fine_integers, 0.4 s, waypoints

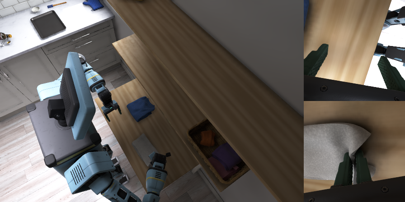R 331 -276 818, -3 24 -97, 12 -96 -24, 9. L 248 147 902, 1 -37 -93, -100 -9 3, 90. Base. Camera 158 -553 2236, 26 43 -87, 85 -53 -1
33140,-27613,81803,-28976,-1732,223,850,24799,14670,90250,21060,-19132,3715,9004,0,0,0

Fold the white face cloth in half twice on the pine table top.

33123,-27564,82213,-29254,-1751,208,521,24826,14671,90272,21062,-19135,3722,9004,-13,-7,0
